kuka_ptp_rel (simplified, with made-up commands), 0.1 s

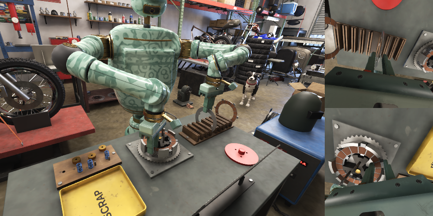R joints 97 26 -105 86 -115 89 -9, 523 -123 924, 0 1 -100, 67 -74 -1, 27. L joints 100 45 -96 116 -122 103 51, 429 179 990, 0 -1 -100, 20 -98 1, 20. Torso joints 332. Base. Camera 951 -299 1304, -81 39 -43, 40 91 6

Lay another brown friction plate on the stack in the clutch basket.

R: PTP_REL {A1 0.09, A2 0.01, A3 0.00, A4 0.13, A5 -0.01, A6 0.06, A7 0.09}
R: GRIP(36.6)
L: PTP_REL {A1 -0.06, A2 -0.04, A3 -0.03, A4 -0.15, A5 -0.01, A6 -0.06, A7 -0.08}
L: GRIP(0.0)
